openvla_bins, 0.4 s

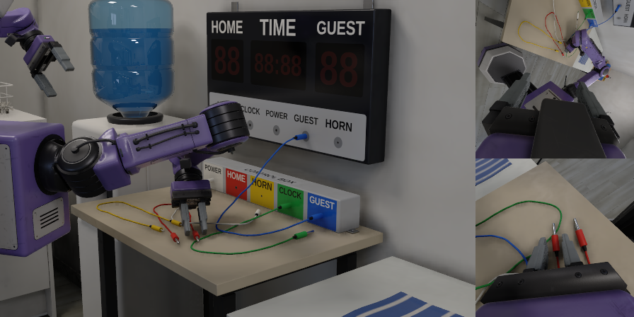R -100 167 1508, 16 83 -54, -98 5 -22, 30. L -482 -212 1709, 58 78 -24, 60 -61 -52, 94. Camera 1305, 0 -98 -21

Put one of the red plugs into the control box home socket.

128 128 128 128 128 128 0 128 128 128 128 128 128 255
